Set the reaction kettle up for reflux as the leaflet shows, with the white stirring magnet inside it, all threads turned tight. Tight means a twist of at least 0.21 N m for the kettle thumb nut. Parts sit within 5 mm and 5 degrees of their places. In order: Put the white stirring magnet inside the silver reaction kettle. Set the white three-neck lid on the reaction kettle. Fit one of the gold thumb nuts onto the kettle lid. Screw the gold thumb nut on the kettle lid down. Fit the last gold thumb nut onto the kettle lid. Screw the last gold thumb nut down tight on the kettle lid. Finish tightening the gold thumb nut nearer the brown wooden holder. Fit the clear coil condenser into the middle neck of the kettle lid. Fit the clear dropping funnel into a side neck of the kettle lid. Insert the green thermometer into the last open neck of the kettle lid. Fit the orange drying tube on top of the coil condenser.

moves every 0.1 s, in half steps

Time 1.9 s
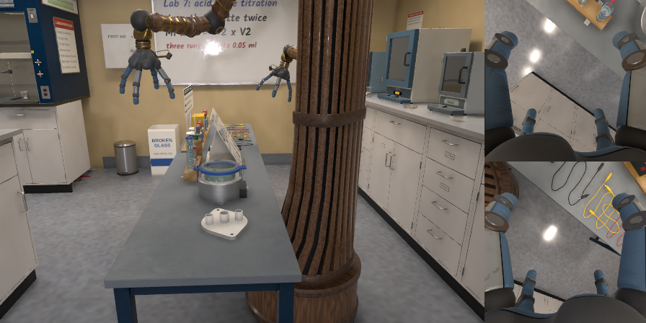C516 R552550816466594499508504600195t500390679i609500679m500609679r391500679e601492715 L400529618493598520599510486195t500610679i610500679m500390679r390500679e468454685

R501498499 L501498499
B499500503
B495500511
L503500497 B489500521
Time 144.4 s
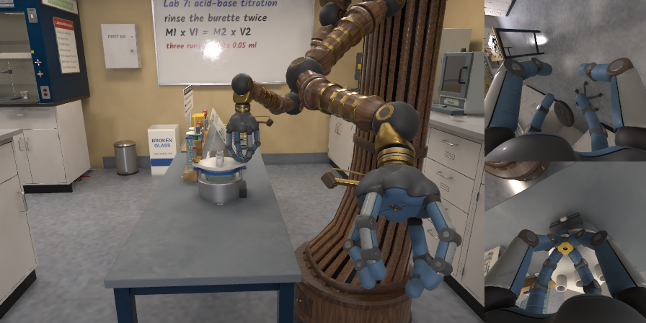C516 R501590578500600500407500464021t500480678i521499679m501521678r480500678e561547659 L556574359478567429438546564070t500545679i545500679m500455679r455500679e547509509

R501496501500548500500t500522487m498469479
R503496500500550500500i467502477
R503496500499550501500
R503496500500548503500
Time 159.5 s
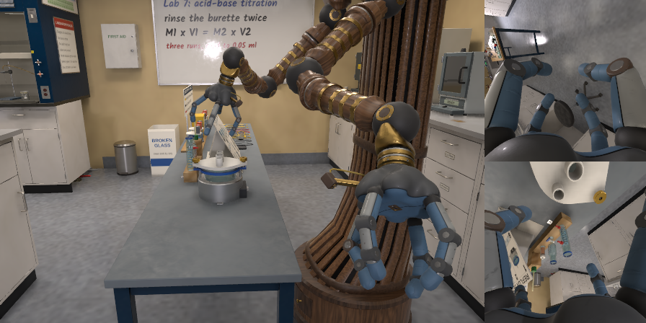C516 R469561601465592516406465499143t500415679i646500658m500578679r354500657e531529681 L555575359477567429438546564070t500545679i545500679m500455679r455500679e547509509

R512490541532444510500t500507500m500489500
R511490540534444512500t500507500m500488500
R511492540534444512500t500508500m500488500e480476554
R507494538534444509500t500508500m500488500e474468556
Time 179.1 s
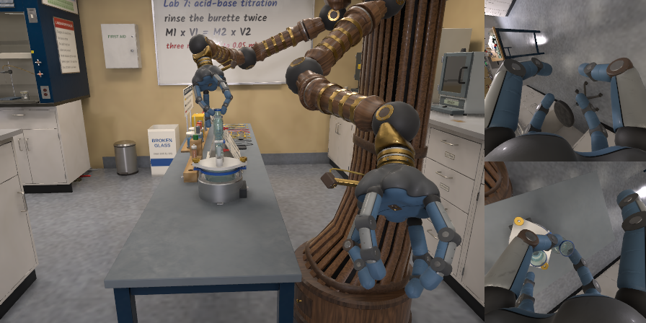C516 R477542566525583450411500455021t500480678i616500677m499520678r384500677e507495694 L555574359477567429438546564070t500545679i545500679m500455679r455500679e547509509

R501508504
R500508503
R500508503
R503508503
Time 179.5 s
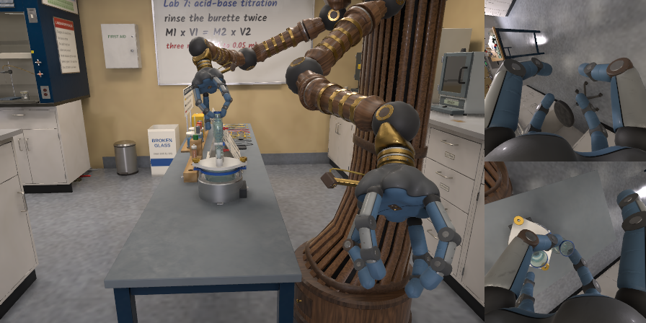C516 R477545566525583450411500455021t500480678i616500677m499520678r384500677e507496694 L555574359478567429438546564070t500545679i545500679m500455679r455500679e547509509

R503510503
R503508503
R503508503
R503508503
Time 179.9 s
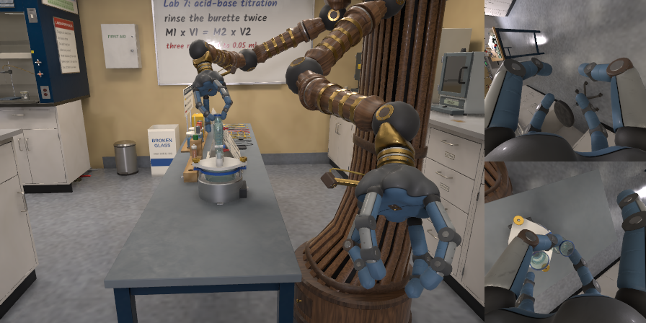C516 R477547566525583450411500455021t500480678i616500677m499520678r384500677e508497693 L555574359477567429438546564070t500545679i545500679m500455679r455500679e547509509

R503510503
R503510503501500501500
R504510501
R504508501
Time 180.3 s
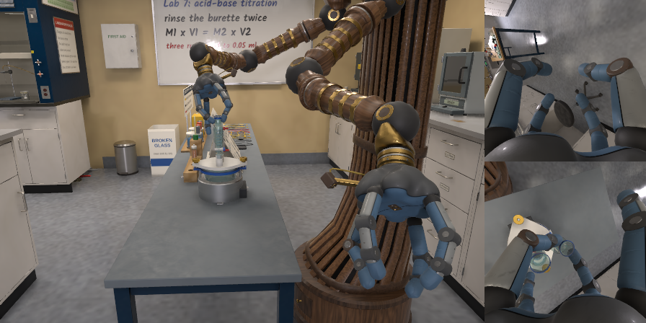C516 R477550566525584451411500455021t500480678i616500677m499520678r384500677e508498693 L555574359478567429438546564070t500545679i545500679m500455679r455500679e547509509

R503508503
R503508503
R503510503
R501510501m501483491e499498493
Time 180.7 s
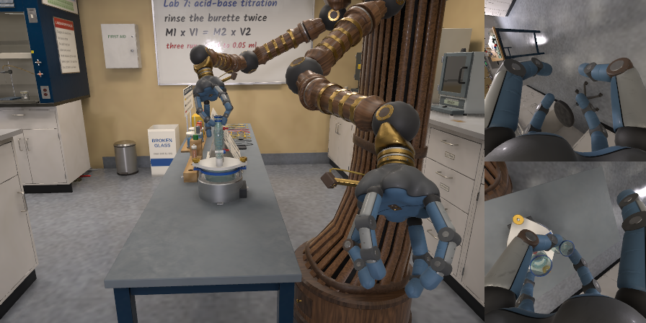C516 R477552566525584451411500455021t500480678i616500677m499520678r384500677e509499693 L555574359477567429438546564070t500545679i545500679m500455679r455500679e547509509

R501508501
hold
hold
R503500503t500507497m500488494
Rt500502499m500496498
